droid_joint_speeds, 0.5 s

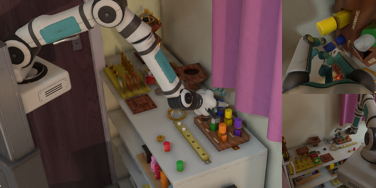R joints 53 61 93 -66 -44 -81, 598 -448 86, 85 -7 -53, -9 96 -26, 31, tips 0 -26 147, -22 7 87, -9 -14 111, -16 22 147, -39 -13 146. Torso joints 766. Base. Camera -594 -1286 1115, 57 61 -55, 69 -72 -8

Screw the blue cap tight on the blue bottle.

[0.15, 0.34, -0.70, -1.02, -0.54, 0.46, 0.80, 0.000, 0.000, 0.000, 0.000, 0.000, 0.000, 0.000, 0.000, 0.000, 0.000, 0.000, 0.000, 0.000, 0.000, 0.000, 0.000, 0.000, 0.000, 0.000]
